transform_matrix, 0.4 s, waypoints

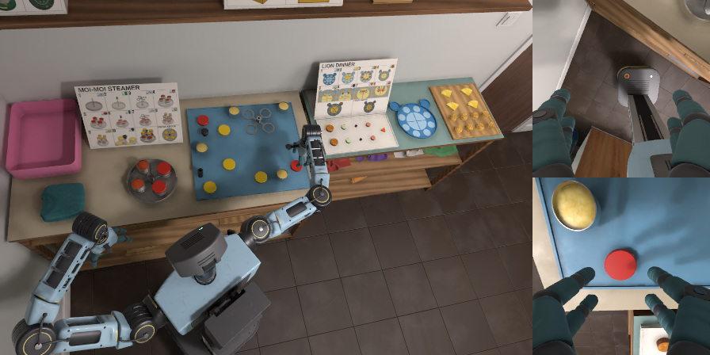R 251 -704 96, 0 0 -100, 85 -52 0, 58, tips 19 -37 131, 19 38 131, -19 37 131, -19 -37 131. L 328 178 348, 0 0 -100, 0 -100 0, 112, tips 19 66 131, 19 -66 131, -19 -66 131, -19 66 131. Base. Camera -140 132 1607, 24 -38 -89, -65 -74 14
right matrix: 0.519 0.855 -0.005 0.251 0.855 -0.519 0.001 -0.704 -0.002 -0.005 -1.000 0.096; gripper: 0.058; thumb: 0.019 -0.037 0.131; index: 0.019 0.038 0.131; middle: -0.019 0.037 0.131; ring: -0.019 -0.037 0.131
left matrix: 1.000 0.000 -0.002 0.328 0.000 -1.000 0.001 0.178 -0.002 -0.001 -1.000 0.348; gripper: 0.112; thumb: 0.019 0.066 0.131; index: 0.019 -0.066 0.131; middle: -0.019 -0.066 0.131; ring: -0.019 0.066 0.131
base: 0.000 0.000 0.000

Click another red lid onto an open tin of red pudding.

right matrix: 0.519 0.855 -0.005 0.250 0.855 -0.519 0.001 -0.703 -0.002 -0.005 -1.000 0.026; gripper: 0.059; middle: -0.019 0.037 0.132; ring: -0.019 -0.038 0.131
left matrix: 1.000 0.000 -0.002 0.328 0.000 -1.000 0.000 0.178 -0.002 0.000 -1.000 0.348
